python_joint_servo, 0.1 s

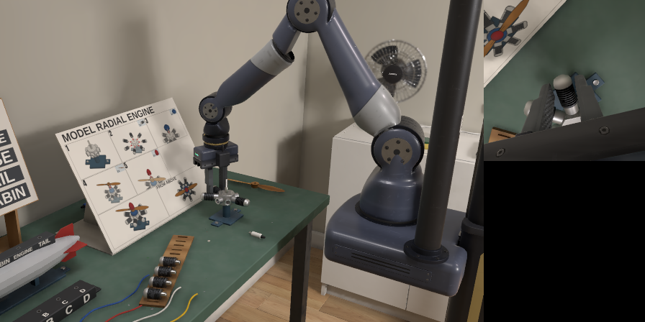R joints -13 42 90 0 48 38, 498 98 66, -1 0 -100, -43 -90 0, 28. Torso joints 542. Base. Camera -212 1162 625, 48 -80 -35, -86 -52 2
arm.servo_j([-0.219, 0.732, 1.577, 0.002, 0.838, 0.665])
arm.gripper.move(0.028)
torso.move(0.542)
base.move(0.000, 0.000, 0.000)

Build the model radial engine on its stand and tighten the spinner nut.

arm.servo_j([-0.217, 0.733, 1.576, 0.002, 0.838, 0.664])
arm.gripper.move(0.035)
